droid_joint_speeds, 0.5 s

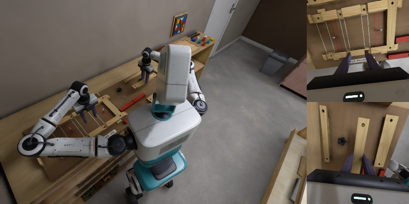R joints 101 28 -99 68 -80 91 -67, 572 -194 116, 0 -1 -100, -96 -28 1, 34. L joints 116 70 -99 122 106 -98 68, 360 301 158, 0 0 -100, 25 -97 0, 55. Torso joints 372. Base. Camera -257 309 984, 52 -39 -76, -50 -86 11

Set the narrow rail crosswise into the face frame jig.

[0.00, 0.00, 0.00, 0.00, 0.00, 0.00, 0.00, 1.00, 0.00, 0.00, 0.00, 0.00, 0.00, 0.00, 0.00, 0.57, 0.000, 0.000, 0.000, 0.099]
